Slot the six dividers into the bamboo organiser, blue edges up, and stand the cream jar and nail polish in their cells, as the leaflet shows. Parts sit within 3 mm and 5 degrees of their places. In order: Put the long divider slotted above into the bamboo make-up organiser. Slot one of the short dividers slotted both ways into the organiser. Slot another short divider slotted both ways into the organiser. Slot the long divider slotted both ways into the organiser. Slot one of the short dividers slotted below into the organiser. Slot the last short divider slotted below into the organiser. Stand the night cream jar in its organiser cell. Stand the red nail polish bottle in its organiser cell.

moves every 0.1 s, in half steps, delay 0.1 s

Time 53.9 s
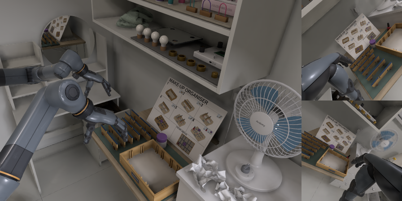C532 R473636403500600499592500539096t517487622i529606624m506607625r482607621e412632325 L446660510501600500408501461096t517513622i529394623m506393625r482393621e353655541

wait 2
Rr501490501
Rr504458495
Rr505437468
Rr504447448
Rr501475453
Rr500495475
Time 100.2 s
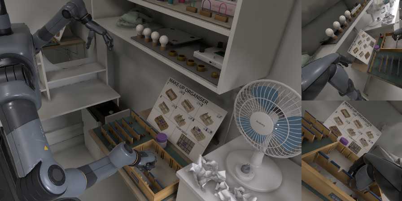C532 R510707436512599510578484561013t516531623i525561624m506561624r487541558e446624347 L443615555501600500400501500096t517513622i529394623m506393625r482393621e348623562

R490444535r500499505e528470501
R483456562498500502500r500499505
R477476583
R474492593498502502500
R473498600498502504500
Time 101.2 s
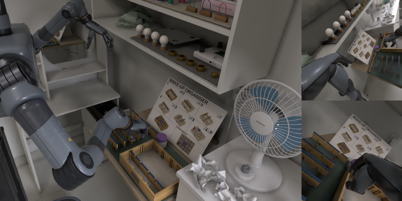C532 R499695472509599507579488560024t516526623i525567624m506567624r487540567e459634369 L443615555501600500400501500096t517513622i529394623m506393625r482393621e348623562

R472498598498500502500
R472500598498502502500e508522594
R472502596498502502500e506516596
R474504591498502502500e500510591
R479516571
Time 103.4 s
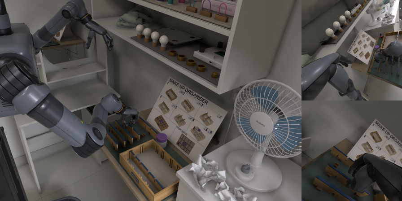C532 R487706513506600504581493558017t516530623i525564624m506563624r487540567e457645407 L443615555501600500400501500096t517513622i529394623m506393625r482393621e348623562

R500520500t500503500i500496500m500496500
R500512500t500503500i500496500m500496500
R500506500t500503500i500496500m500496500
Rt500503500i500496500m500496500
Rt500503500i500496500m500496500
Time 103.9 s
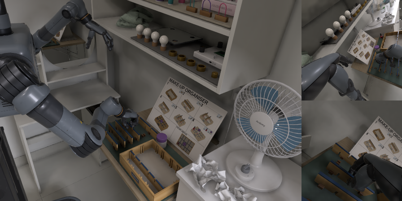C532 R487711513507600504581492558006t517534623i524558624m506557624r487540567e455646408 L443615555501600500400501500096t517513622i529394623m506393625r482393621e348623562

Rt500503500i500496500m500496500
Rt500499500i500496500m500501500
Rt501504499i500499499m500498499
R500498500t502514495i500495497m500494496r500501498
R500488500t503523491i499491496m500489495r500500497
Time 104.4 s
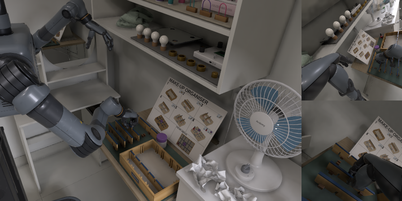C532 R487711513507600504581492558002t517535623i524554624m506555624r487540567e455646408 L443615555501600500400501500096t517513622i529394623m506393625r482393621e348623562

R500472500t503524490i499489495m500488494e511492495
R500452498r500500497e519488492
R500434498i499489495r500500497e519486488
R502424496500498500500e521486486
R503426490498492500500r500500497e524482481
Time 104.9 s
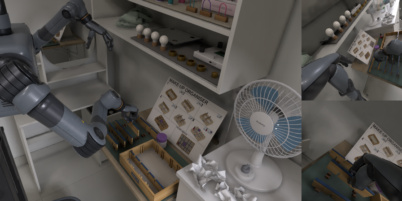C532 R487699513507600504581492558000t517538623i524554624m506554624r487540562e459644406 L443615555501600500400501500096t517513622i529394623m506393625r482393621e348623562

R507446475498480502500e526478463
R512468462498470502500e528472445
R515486456498466500500r500501498
R515496454498464500500
R513500454498462502500
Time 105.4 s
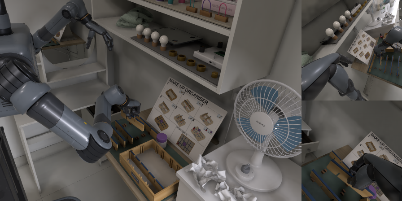C532 R490689504506600504565493576000t517538623i524554624m506554624r487541559e466637395 L443615555501600500400501500096t517513622i529394623m506393625r482393621e348623562

R511500457498462502500r500501498
R513500456500464502500
R513500454500464502500
R513500454500462502500
R513500454500462502500
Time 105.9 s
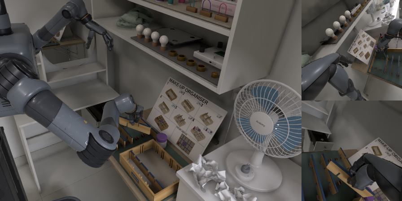C532 R493689493503600504538495592000t517538623i524554624m506554624r487542556e471626381 L443615555501600500400501500096t517513622i529394623m506393625r482393621e348623562

R515500456498464502500
R513500456498464502500
R513500456500464502500e529420493
R515500454500464502500
R517500452500464500500
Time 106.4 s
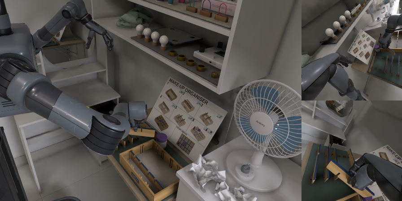C532 R497689480500600505501495600000t517538623i524554624m506553624r487542556e478608374 L443615555501600500400501500096t517513622i529394623m506393625r482393621e348623562

R515500454500464500500
R513500454498462502500
R511500457500462502500
R511500457500462502500
R513502454500462502500
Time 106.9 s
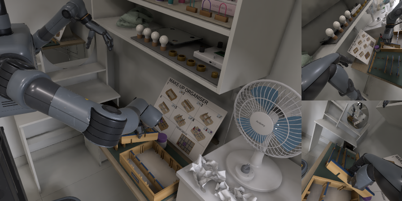C532 R501689468499600506467494594000t517538623i524554624m506553624r487542556e480599373 L443615555501600500400501500096t517513622i529394623m506393625r482393621e348623562

R513506456500464502500
R512512460500468502500e501510508
R507518473500478502500
R503518488500488500500
R500514496498494500500
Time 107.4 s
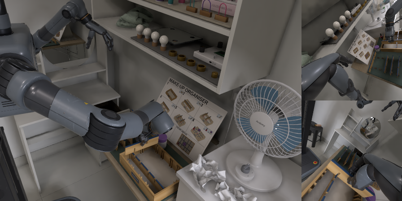C532 R504692458496600506443492582000t517538623i524554624m506553624r487542556e479603373 L443615555501600500400501500096t517513622i529394623m506393625r482393621e348623562

R502508498
R500504500
hold
hold
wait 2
R502508502502496498500
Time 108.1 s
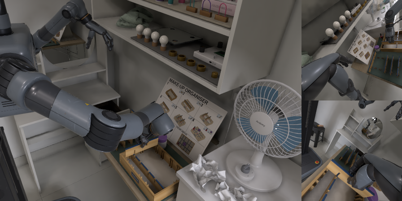C532 R504693458496600506442493581000t517538623i524554624m506553624r487542556e479604374 L443615555501600500400501500096t517513622i529394623m506393625r482393621e348623562

R504516504502492496500
R502522504500494496500
R500524504500498496500
R500526500
R500524500
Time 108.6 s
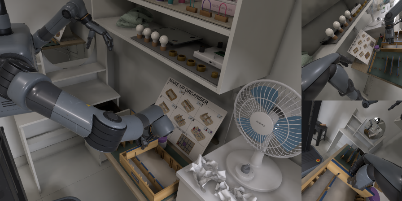C532 R505698459498600506438494579000t517538623i524554624m506553624r487542556e480607376 L443615555501600500400501500096t517513622i529394623m506393625r482393621e348623562

R500524500
R500526500
R500526500
R500524500
R500522500
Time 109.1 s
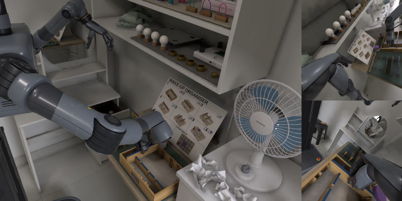C532 R504704458498600506439494579000t517538623i524554624m506553624r487542556e479611379 L443615555501600500400501500096t517513622i529394623m506393625r482393621e348623562

R500520500e501508512
R500516500e501504508
R500508500e500504504
Re500502502
R500504498
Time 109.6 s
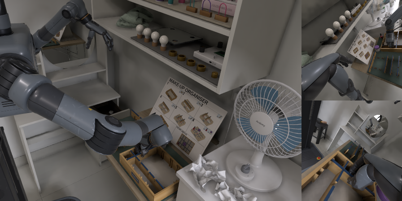C532 R505709459499600506438494579000t517538623i524554624m506553624r487542556e479614381 L443615555501600500400501500096t517513622i529394623m506393625r482393621e348623562

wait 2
Rt501511496i500494498m500494497
R500502500t501500500i500499500m500499500
Rt500499500i500501500m500501500
Rt500499500i500502500m500502500
R500502498t500499500i500502500m500502500
R500498498t500498500i500503500m500503500
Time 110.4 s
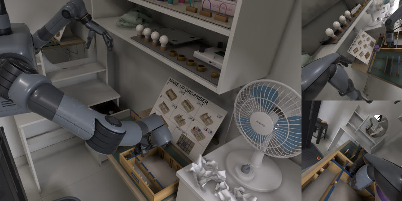C532 R505709459499600506438495579003t517536623i524556624m506555624r487542556e479614381 L443615555501600500400501500096t517513622i529394623m506393625r482393621e348623562

R500488500t500491500i501509500m500511500r500499504
R498472500i501509500r500499505
R496452502502496500500r500500506
R492440505502490502500i500504500r500499506
R483448514502480504500r500499505
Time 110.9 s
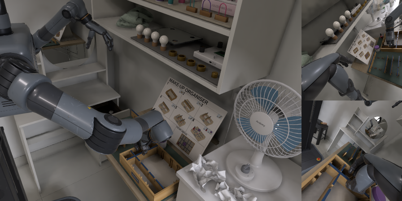C532 R504702459499600507437494577022t517527623i525566624m506566624r487541562e479611378 L443615555501600500400501500096t517513622i529394623m506393625r482393621e348623562

R472464521504470504500e510488515
R467482526506466503500r500500502e511498527
R467492526508464503500
R467498526508464503500
R469498526508464503500
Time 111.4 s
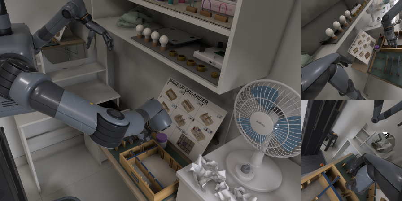C532 R497695464494599511420489558024t517527623i525567624m506567624r487540566e481609382 L443615555501600500400501500096t517513622i529394623m506393625r482393621e348623562

R468500524508464501500
R467500526508464501500
R467500526508466501500
R467500526510466501500
R466500524510464501500e502506536
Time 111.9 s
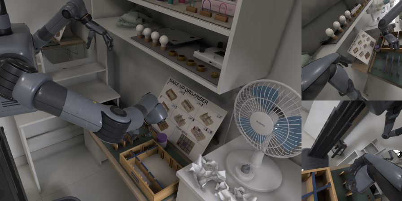C532 R487695472487598516404483524024t517527623i525567624m506567624r487540567e481613392 L443615555501600500400501500096t517513622i529394623m506393625r482393621e348623562

R468500524510464499500e502504538
R469500526510466499500e500506536
R467502526512466499500e498506534
R466502524512466499500
R466500524512466499500
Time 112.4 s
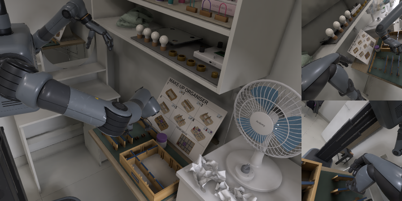C532 R479695478482596520402483493024t517527623i525567624m506567624r487540567e481615401 L443615555501600500400501500096t517513622i529394623m506393625r482393621e348623562

R466500524512466499500
R467500526514466498500
R467502526514466497500
R468508524514468497500
R470518521514470497500
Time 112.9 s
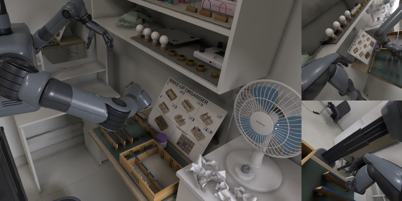C532 R468695486475593525411488457024t517527623i525567624m506567624r487540567e480617410 L443615555501600500400501500096t517513622i529394623m506393625r482393621e348623562

R474526519512474497500
R483526512508484499500e493508525
R492522505502494500500
R498514502
R498508500
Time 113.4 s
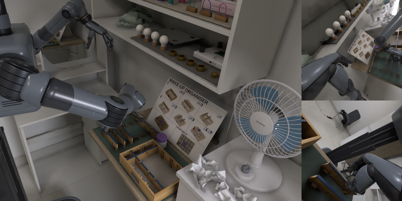C532 R464701489472592527419492442024t517527623i525567624m506567624r487540567e477619417 L443615555501600500400501500096t517513622i529394623m506393625r482393621e348623562

hold
hold
hold
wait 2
R500508502t500503500i500497500m500496500
R501518506
